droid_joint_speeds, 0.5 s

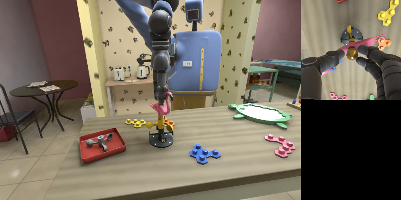R joints 139 25 -139 103 -57 37 -29, 776 -201 204, 1 0 -100, -99 -15 -1, 28, tips 0 -26 177, 15 24 178, -15 24 178. Torso joints 787. Camera 1355 -153 403, -93 -14 -34, -14 99 -4

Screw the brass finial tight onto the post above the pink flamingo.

[0.12, -0.14, -0.25, 0.03, 0.31, 0.09, -1.76, 0.82, 0.000, 0.000, 0.000, 0.000, 0.000, 0.000, 0.000, 0.000, 0.000, 0.001]
